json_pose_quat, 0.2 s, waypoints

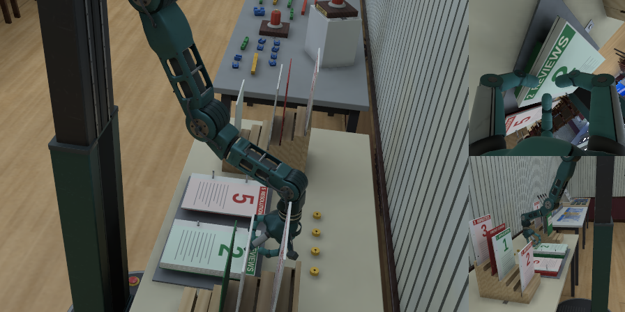R 372 -115 808, -60 0 -80, -80 0 60, 30, tips 0 -23 136, 20 12 136, -20 12 136. Base. Camera 445 -1264 1900, -10 82 -57, 99 16 6
{"arm": {"position": [0.372, -0.115, 0.808], "rotation": [0.222, 0.670, -0.672, -0.224], "gripper": 0.030, "thumb": [0.000, -0.023, 0.136], "index": [0.020, 0.012, 0.136], "middle": [-0.020, 0.012, 0.136]}, "base": [0.000, 0.000, 0.000]}

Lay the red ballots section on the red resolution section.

{"arm": {"position": [0.385, -0.115, 0.810], "rotation": [0.208, 0.674, -0.676, -0.213], "thumb": [0.000, -0.024, 0.136]}}
